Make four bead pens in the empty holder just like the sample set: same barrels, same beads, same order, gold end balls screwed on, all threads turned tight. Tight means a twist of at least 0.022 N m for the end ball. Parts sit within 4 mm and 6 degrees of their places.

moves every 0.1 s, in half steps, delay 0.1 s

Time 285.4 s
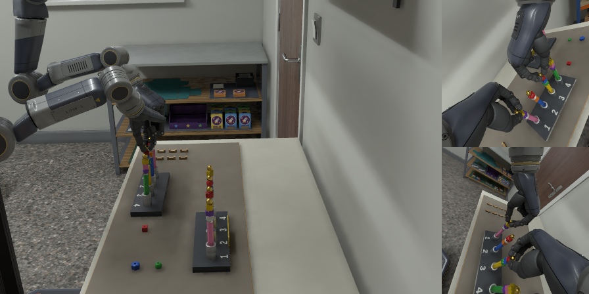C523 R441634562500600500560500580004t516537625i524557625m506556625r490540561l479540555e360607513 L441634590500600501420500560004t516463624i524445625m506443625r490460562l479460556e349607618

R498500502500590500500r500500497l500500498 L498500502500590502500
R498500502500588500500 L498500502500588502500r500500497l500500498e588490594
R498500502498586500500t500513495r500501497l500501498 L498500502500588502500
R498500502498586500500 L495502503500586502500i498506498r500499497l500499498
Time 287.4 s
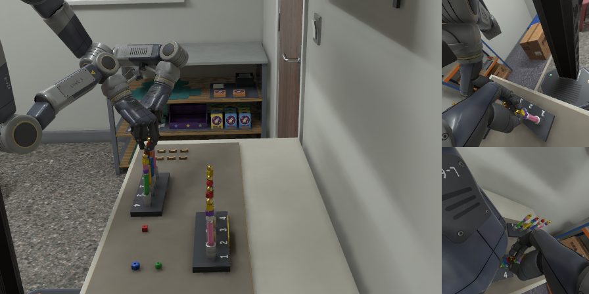C523 R441635563499600500590500457011t515534624i524560625m506559625r490543556l478542551e371606514 L441634590500600500543500590010t515466625i524443625m506440625r490457556l478459551e389595647

R496500499502414500500i500503500r500497504l500499503 L496498499500414498500t500504500m500497500r500501504l500501503
R496498499502412498500r500498504l501498506 L496498499500412500500r500503505l501502506
R500498498500410498500r500499507l500499503 L498498500500412500500r500501506l500500504
R500498498500410498500r500499505l501498504 L500500498500412500500i499500500l500500502
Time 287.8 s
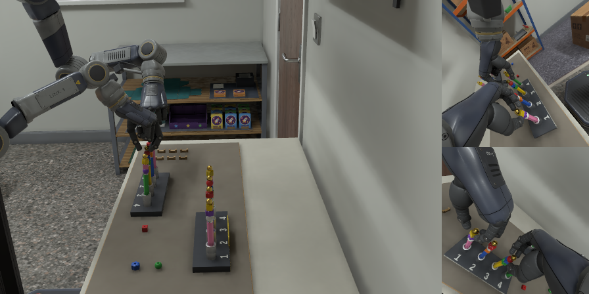C523 R440635563499600499598501522018t515531624i524563625m506564625r490541561l478540556e355607513 L440634590500600500478500598018t515470624i524437625m507437625r490460561l478460556e368605638

R500498498502410498500r500499504l501499503 L500500498500410500500r500500504l500500502
R500498498502410498500r500500502l501499503 L500500498502410498500
R500498498500410498500m501500500r500500502 L498500500502412498500r500500502
R498500498500410500500l500500501 L496498499500412500500l500500502
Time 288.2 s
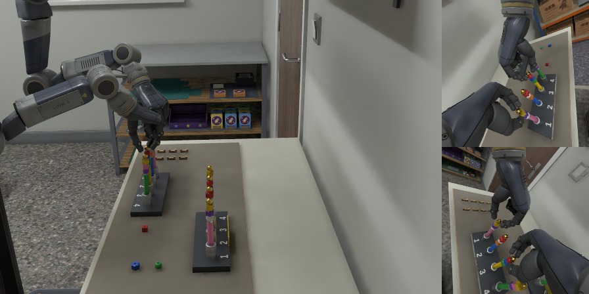C523 R441634562501600500562500579018t515531624i524563625m506564625r490540565l479539559e359607513 L441634590500600500421500561018t515470625i523437625m507437625r490460565l478460558e349607619

R498500500500410500500l500500501e583490469 L496500499500412500500r500500501e448486439
R498500500500410500500 L498502498502412500500l501500501
R498500498500410502500 L498500498502412500500e486492467
R498498500500410502500 L496500497502412500500
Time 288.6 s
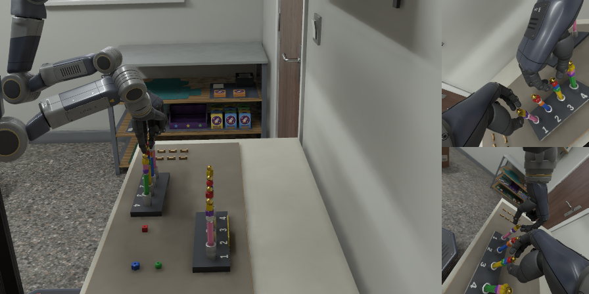C523 R441635562501600500498500600018t515531624i524563625m507564625r490540566l479539560e378604506 L441634590500600499400500497018t515470625i523437625m507437625r490460566l479460559e341604608

R498498500500410502500 L496502499502410500500e509488439
R498500500500410500500 L498502500502410500500l500501501
R498498500500434500500 L498498498502436498500
R498498500500472500500 L498498498502472498500
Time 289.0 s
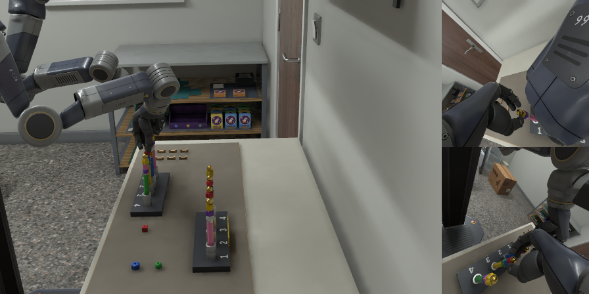C523 R441634562500600500440500580018t515531624i524563625m507564625r490540566l479539560e396596505 L441634590500600500420500440018t515470625i523437625m507437625r490460566l479461560e344600592

hold
hold
hold
L498500502
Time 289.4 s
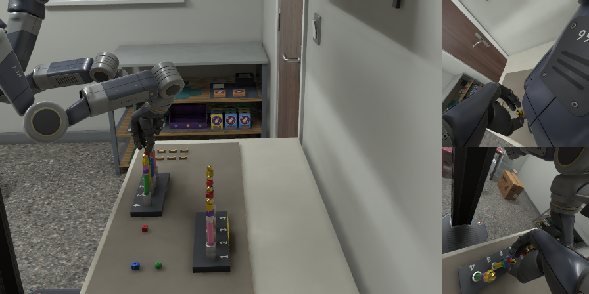C523 R441634562500600500438500578018t515531624i524563625m507564625r490540566l479539560e397595505 L441634590500600500422500438018t515470625i523437625m507437625r490460566l479461560e344599591

hold
hold
L496498501
hold
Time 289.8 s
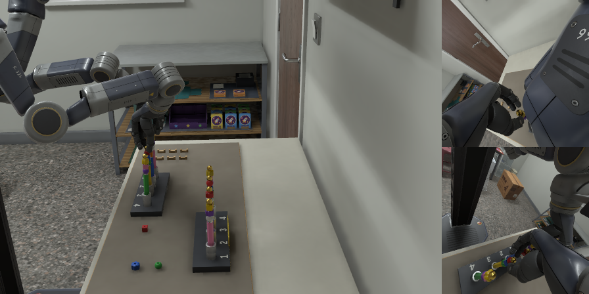C523 R441634562500600500438500579018t515531624i524563625m507564625r490540566l479539560e397595505 L441634590500600500422500438018t515470625i523437625m507437625r490460566l479461560e344599591

hold
L498500502
Rt500505500i500496500m500495500 Lt500495500i500504500m500505500
R502498502 L498500498
R504498503i500496500m500495500 L499500494t500495500i500505500m500505500
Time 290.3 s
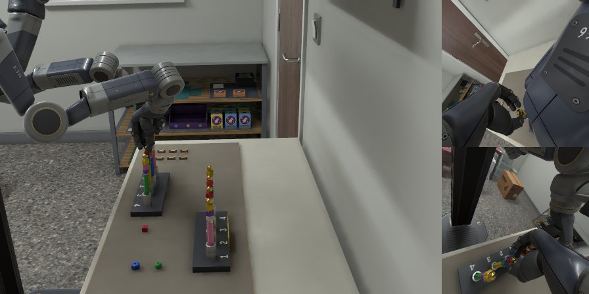C523 R441634562500600500438500579012t515534624i524560625m507560625r490540566l479539560e397595505 L440634590500600500421500438012t515467625i523440625m507440625r490460566l479461560e344599591

Rt500504500i500495500m500494500 Lt500495500i500505500m500505500
R498500500500504500500t500499500m500499500 L498500500500504500500t500495500i500505500m500505500
R494500499500516500500i500495500 L497500506500516500500t500498500i500501500m500501500
R492500500500532500500i500495500 L495500507500534500500t500493497i499502498m500502498r500500499l500499499
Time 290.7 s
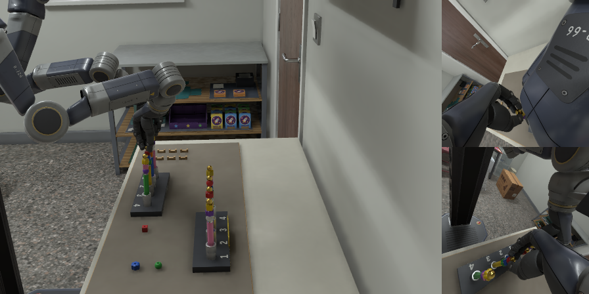C523 R441634562500600500443500582009t515533625i524556625m507558626r490540566l479539560e396596505 L441634590500600500418500442007t515465625i524443626m507444626r490460566l479461560e343600593

R494500501500560500500i499495500 L495502507500560500500t501487495i499504498m499504497r500500497l501500497
R496500501500582500500t500507498i499499499m499496498r500500499l500500499 L497500504500582500500t501485494i499507497m499506496
R498498502500590500500t501511497i499498498m499494498r500500497l501500497 L500498502500590500500r500500497l501500497e495512560
R498498502500592500500t501514496i499498498m499493497 L500498500498592500500r500500497l501500497
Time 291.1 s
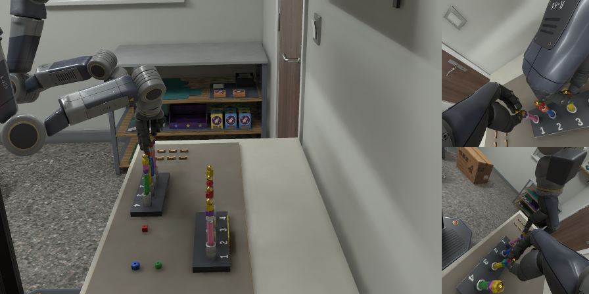C523 R441635562500600500495500600005t515535624i523552625m506558625r490540565l479539559e379604506 L440635590500600501400500495004t515462624i524442625m506444624r490460563l479461557e341605609

R498500500500592500500t501513496i499496498m500492497r500500497 L498498500498592500500t502488496i498508497
R498500500500590500500t500512496m500491496r500500497l501501497 L498498502500592500500m500505498r500500497l500500498
R500498500498590500500 L500498502500592500500r500500497l500500498
R500500502498592500500r500500497 L500500502500592500500
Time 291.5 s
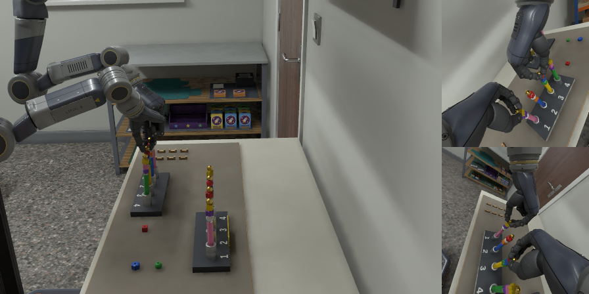C523 R441634562499600500561500579003t516537624i523551624m507558626r490540561l479540555e360607512 L440634590500600501421500561004t515462624i524443625m506444624r490460560l479461554e349607619

R497500504498590500500t499512496r500500497l500500498 L498500502500590502500r500499498l500499498
R495500503498586500500 L496502501500588502500e587490590
R498500502498586498500r500501497l500500498 L496502501500588502500
R498500500498588498500 L495502503500588502500r499499499l500499499
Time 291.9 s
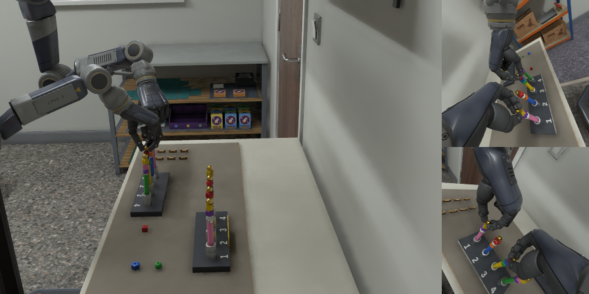C523 R441635562500600500597500523003t516537624i523551624m507558626r490540558l479540553e354607514 L441634590501600501477499597004t515462624i524443625m506444624r491460558l479460552e368605637

R498500500500590500500 L496502501500590502500
R498500500500592500500m499490496r499501499l500501499 L496502501500590502500
R500500500498592502500 L498500500500590502500r500499499l500499499
R500498500498588502500 L498500500500586502500
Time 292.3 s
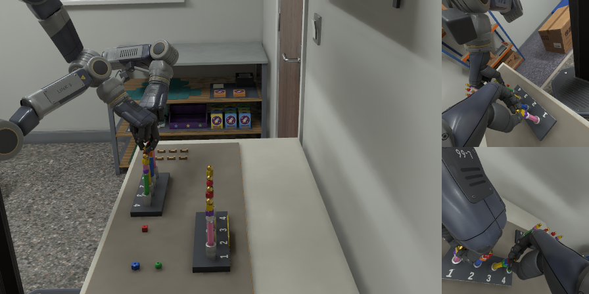C523 R441635562500600500590500456003t516537624i523551624m506558626r490541557l479541552e371606514 L440634590500600500544500590004t515462624i524443625m506444624r490459557l478459551e389596646

R498496500500558500500t498512496i499498499r500501499l500501499 L498500500500556500500
L498498502500520500500r500498499
R494498499
hold
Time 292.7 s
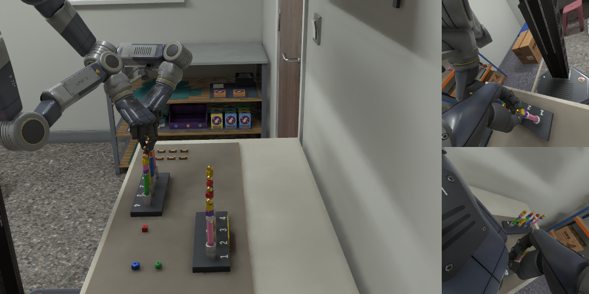C523 R441634562501600500576500435003t516537624i523551624m506558626r490542556l478542551e378605517 L441634591500600500566500575004t515462624i524443625m506444624r490457556l478458551e396592646

hold
hold
L500500498
hold
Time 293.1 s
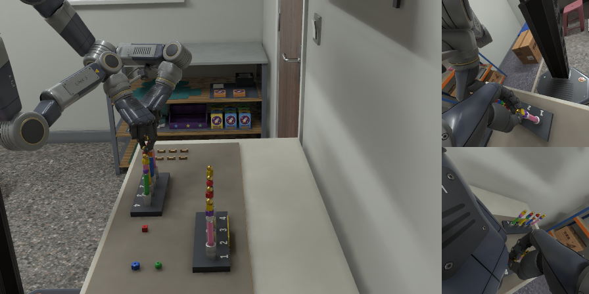C523 R441634562500600500576500435003t516537624i523551624m506558626r490542556l478542551e378604517 L441634591500600500565500576004t515462624i524443625m506444624r490457556l478458551e396592646

Rt498512496i500499500m500490495r500501500
hold
hold
L498500500
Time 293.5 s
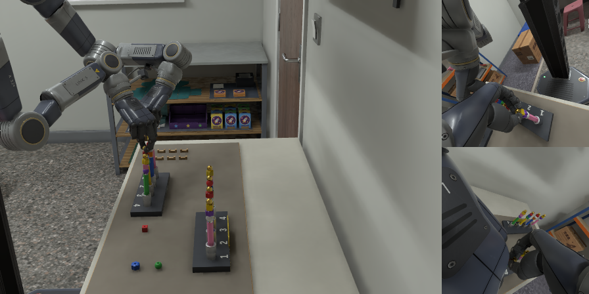C523 R441634562500600500576500435003t515537624i523551624m507558626r490543556l478542551e378604517 L441634590500600500565500576004t515462624i524443625m506444624r490457556l478458551e396592646

Rt498507498m499494497 Lt501493498i499505498m500503499
R498500500500496500500t500501500i500500499m500499500 L498500498500496498500t500499500i500501500m500501500
R498500500500488500500t500499500i500501500m500501500 L498498498500488498500t500501500i500499500m500499500
R498498500500472500500t500498500i500503500m500502500 L498498500500472500500t500502500i500497500m500497500
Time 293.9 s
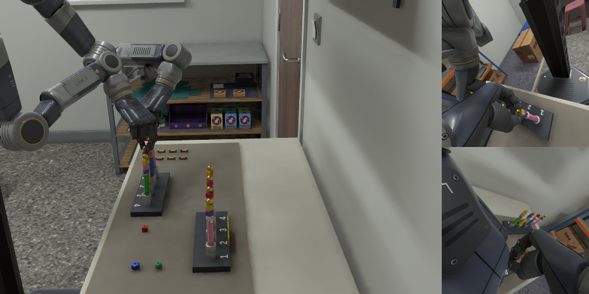C523 R441635563500600500579500438005t515535625i523551624m507559626r490543556l478542551e377605516 L441635590500600500562500579006t515464624i524442625m506444625r490457556l478458551e395593646

R496498497500452500500t500497500i500504501m500504500 L496498499500452500500t500503500i500496500m500496500
R496500497500432500500t500495500i500508501m500505500r500499501l500499501 L496500499500432500500t500503500i500496500m500496500
R496500499500416500500t500495500i501508501r500500503 L496498499500416500500t500503500i500498500m500497500r500501501l500501501e417538485
R496500499500410500500t500498500i501507501m500501500r500499504l500499504 L498498498500412500500t500503500i500499500m500497500r500501502
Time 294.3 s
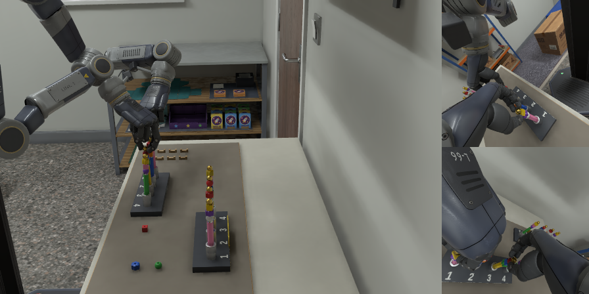C523 R441635563499600500599501483016t515531624i523559625m507564626r490542557l478541551e363607513 L441635590500600500517500599014t515467624i524438625m506439625r490457556l478458551e380600644

R498498500500410498500m500500499r500497504l501499504 L498498498500412500500r500502506l501502505
R500498498502412498500i500502500r500498506l501499506 L498500500500410500500r500501504l501501504
R500498498502412498500 L500500500502410498500r500502507l501502504
R500498498502410498500i500501500l500499504 L500498498502412498500i499499500l501502503
